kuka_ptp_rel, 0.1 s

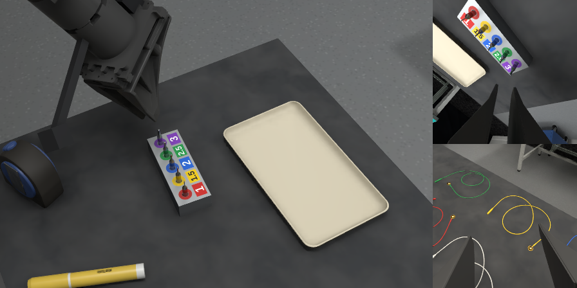R joints -36 -9 150 8 33 110, 369 -317 910, 72 52 -47, 67 -70 25, 75. L joints -17 -22 134 40 78 19, 308 324 884, 50 -7 -86, -45 83 -33, 17. Camera 142 -170 1431, 30 57 -76, 88 -48 -2

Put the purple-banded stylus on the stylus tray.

L: PTP_REL {A1 2.37, A2 0.56, A3 -0.45, A4 0.08, A5 2.28, A6 -5.32}
